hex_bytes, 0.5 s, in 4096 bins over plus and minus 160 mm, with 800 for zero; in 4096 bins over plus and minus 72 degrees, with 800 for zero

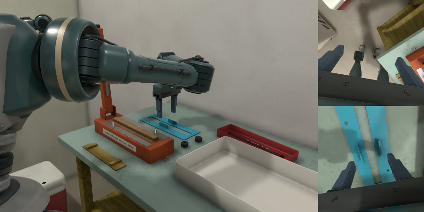R 33 403 1026, 1 100 -1, -72 0 -69, 68. L -423 270 1050, 0 100 0, 99 0 -12, 110. Base. Camera 462, 0 34 94, 100 0 0

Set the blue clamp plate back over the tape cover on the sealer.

7DD8039DC7F67F680162A800800800800800800000800800800
